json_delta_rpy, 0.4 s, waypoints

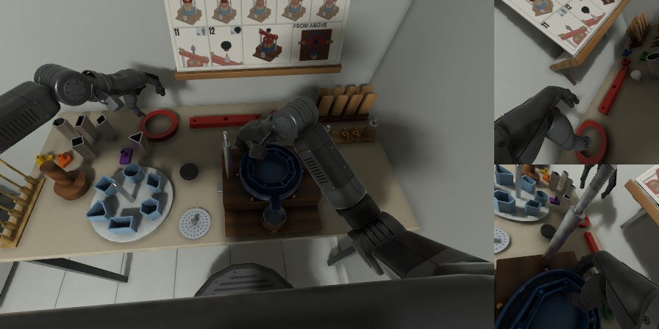R 440 -47 103, -6 -3 -100, 71 70 -7, 33, tips 15 22 125, 24 70 125, 6 71 125, -11 42 56, -22 42 51. L 588 230 182, 21 -15 -97, -79 56 -26, 70, tips 15 -4 124, 23 -89 125, 6 -89 125, -10 -41 65, -22 -39 59. Base. Head -4 57. Camera 68 -4 657, 53 -4 -85, -8 -100 0

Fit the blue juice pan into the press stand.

{"right": {"position": {"x": 0.3, "y": -0.3, "z": -8.7}, "rotation": {"roll": -0.3, "pitch": 0.3, "yaw": 0.0}, "grip": 0.19, "thumb": {"thumb_x": 2.9, "thumb_y": 30.9, "thumb_z": -10.9}, "index": {"index_x": -1.5, "index_y": -13.1, "index_z": -3.2}, "middle": {"middle_x": -0.5, "middle_y": -13.1, "middle_z": -4.0}, "ring": {"ring_x": -0.2, "ring_y": 0.3, "ring_z": -0.3}, "little": {"little_x": 0.4, "little_y": 0.0, "little_z": 0.0}}, "left": {"position": {"x": -0.2, "y": 0.0, "z": 0.1}, "thumb": {"thumb_x": 0.1, "thumb_y": -0.7, "thumb_z": 0.0}, "index": {"index_x": -0.1, "index_y": 0.2, "index_z": 0.0}, "middle": {"middle_x": 0.0, "middle_y": 0.3, "middle_z": 0.0}, "ring": {"ring_x": 0.0, "ring_y": 0.0, "ring_z": -0.5}, "little": {"little_x": 0.2, "little_y": 0.0, "little_z": 0.0}}, "base": {"forward": -0.1, "left": -0.1, "turn_left": 0.0}}
